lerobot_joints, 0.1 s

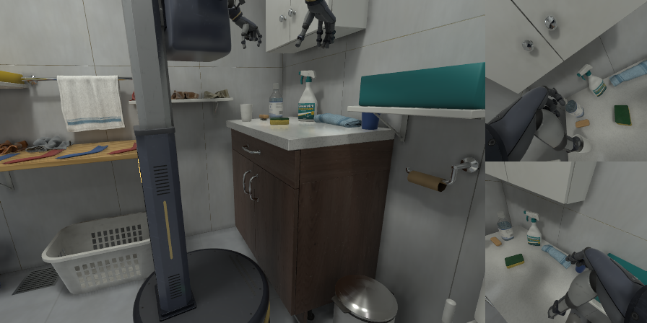R joints 74 59 -66 141 59 -68 82, 421 -92 1173, 1 43 -90, 98 16 9, 96, tips 15 -11 123, 21 102 125, 4 104 125, -13 105 122, -28 104 103. L joints 53 91 -25 134 76 -81 50, 424 354 1250, 13 2 -99, -99 -10 -13, 47, tips 15 -2 124, 15 -85 120, 6 -44 74, -10 -40 66, -21 -39 60. Torso joints 809. Base. Camera -173 -810 1000, 40 88 -26, 91 -42 -3
{"right_j1.pos": 74.1, "right_j2.pos": 59.4, "right_j3.pos": -66.3, "right_j4.pos": 141.3, "right_j5.pos": 58.6, "right_j6.pos": -68.3, "right_j7.pos": 81.9, "right_grip.pos": 100, "right_thumb_x.pos": 15.4, "right_thumb_y.pos": -10.7, "right_thumb_z.pos": 123.5, "right_index_x.pos": 21.3, "right_index_y.pos": 101.9, "right_index_z.pos": 125.5, "right_middle_x.pos": 3.8, "right_middle_y.pos": 104.1, "right_middle_z.pos": 125.5, "right_ring_x.pos": -12.7, "right_ring_y.pos": 105.2, "right_ring_z.pos": 122.0, "right_little_x.pos": -27.9, "right_little_y.pos": 103.5, "right_little_z.pos": 102.7, "left_j1.pos": 53.4, "left_j2.pos": 90.7, "left_j3.pos": -25.4, "left_j4.pos": 134.4, "left_j5.pos": 75.7, "left_j6.pos": -81.2, "left_j7.pos": 49.9, "left_grip.pos": 49, "left_thumb_x.pos": 14.9, "left_thumb_y.pos": -2.2, "left_thumb_z.pos": 123.6, "left_index_x.pos": 15.2, "left_index_y.pos": -85.0, "left_index_z.pos": 119.5, "left_middle_x.pos": 5.7, "left_middle_y.pos": -44.0, "left_middle_z.pos": 74.3, "left_ring_x.pos": -9.7, "left_ring_y.pos": -40.0, "left_ring_z.pos": 65.9, "left_little_x.pos": -21.0, "left_little_y.pos": -39.2, "left_little_z.pos": 59.8, "t1.pos": 809.3, "forward.pos": 0.0, "left.pos": 0.0, "turn_left.pos": 0.0}

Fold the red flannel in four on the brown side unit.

{"right_j1.pos": 74.1, "right_j2.pos": 59.4, "right_j3.pos": -66.3, "right_j4.pos": 141.3, "right_j5.pos": 58.5, "right_j6.pos": -68.2, "right_j7.pos": 81.9, "right_grip.pos": 100, "right_thumb_x.pos": 15.5, "right_thumb_y.pos": -10.9, "right_thumb_z.pos": 124.0, "right_index_x.pos": 21.3, "right_index_y.pos": 104.1, "right_index_z.pos": 125.3, "right_middle_x.pos": 3.8, "right_middle_y.pos": 104.3, "right_middle_z.pos": 125.4, "right_ring_x.pos": -12.7, "right_ring_y.pos": 105.3, "right_ring_z.pos": 122.0, "right_little_x.pos": -27.7, "right_little_y.pos": 103.5, "right_little_z.pos": 102.4, "left_j1.pos": 52.5, "left_j2.pos": 102.4, "left_j3.pos": -28.7, "left_j4.pos": 134.7, "left_j5.pos": 78.1, "left_j6.pos": -74.6, "left_j7.pos": 52.6, "left_grip.pos": 33, "left_thumb_x.pos": 15.4, "left_thumb_y.pos": -13.7, "left_thumb_z.pos": 108.8, "left_index_x.pos": 16.2, "left_index_y.pos": -73.9, "left_index_z.pos": 107.5, "left_middle_x.pos": 5.7, "left_middle_y.pos": -43.9, "left_middle_z.pos": 74.2, "left_ring_x.pos": -9.7, "left_ring_y.pos": -40.0, "left_ring_z.pos": 65.8, "left_little_x.pos": -20.8, "left_little_y.pos": -39.3, "left_little_z.pos": 59.7, "t1.pos": 809.3, "forward.pos": 0.1, "left.pos": 0.0, "turn_left.pos": 0.0}
